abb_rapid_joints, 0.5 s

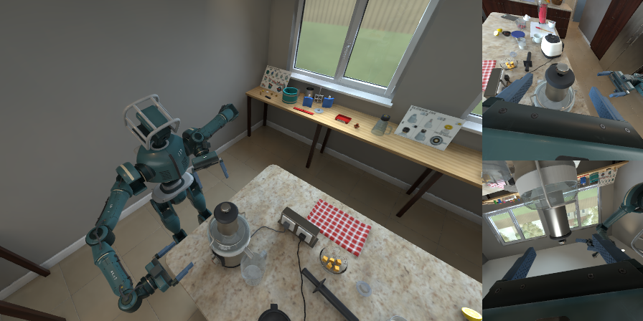R joints 89 49 -93 49 2 90 -93, 567 -260 342, 0 100 0, -100 0 -1, 110. L joints 140 29 -99 110 -103 63 -107, 485 10 498, 84 -29 -46, -34 -94 -1, 110. Torso joints 498. Base. Camera 973 -314 1161, -51 51 -69, 73 68 -3
T_ROB_R: MoveAbsJ [88.9,49.0,-92.7,49.4,1.7,89.9,-93.5], vmax, fine, tool0;
T_ROB_R: g_MoveTo 110.0;
T_ROB_L: MoveAbsJ [139.7,28.8,-99.3,110.1,-102.9,62.8,-106.9], vmax, fine, tool0;
T_ROB_L: g_MoveTo 110.0;
Set_torso [498.0];
Set_base [0.0,0.0,0.0];

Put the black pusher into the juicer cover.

Stop;
